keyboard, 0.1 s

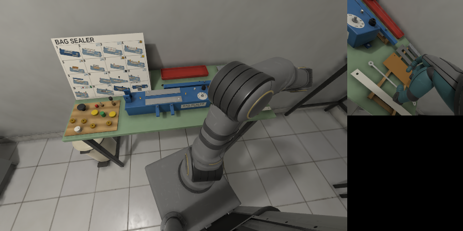R 350 475 417, 0 100 0, -13 0 99, 23, tips 13 15 91, 13 65 91, 5 37 63. Base. Head -25 57. Camera 1374, 0 84 54, 100 0 0

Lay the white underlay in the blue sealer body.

> d5 f12 s1
